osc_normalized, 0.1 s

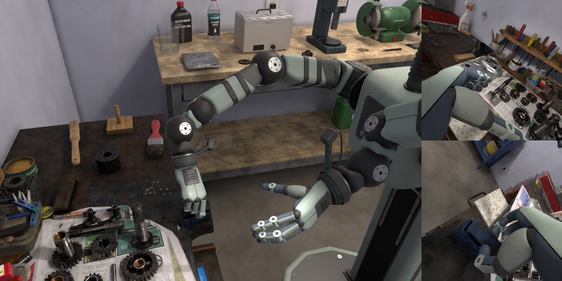R 605 23 40, 11 1 -99, -17 98 0, 12, tips 14 22 91, 15 55 91, 6 38 53, -8 36 47. L 506 194 204, 81 -48 -33, -48 -87 11, 81, tips 13 10 103, 18 -89 104, 3 -89 105, -11 -90 102. Camera 683 572 630, -18 -80 -57, -98 22 -1

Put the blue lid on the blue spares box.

[0.001, 0.000, -0.010, -0.011, 0.004, 0.000, 1.00, 0.000, 0.000, 0.000, 0.000, 0.000, 0.000, 0.000, 0.000, 0.000, 0.000, 0.000, 0.000, 0.000, 0.000, 0.000, 0.000, 0.000, 0.000, -1.00, 0.000, 0.000, 0.000, 0.000, 0.000, 0.000, 0.000, 0.000, 0.000, 0.000, 0.000, 0.000]
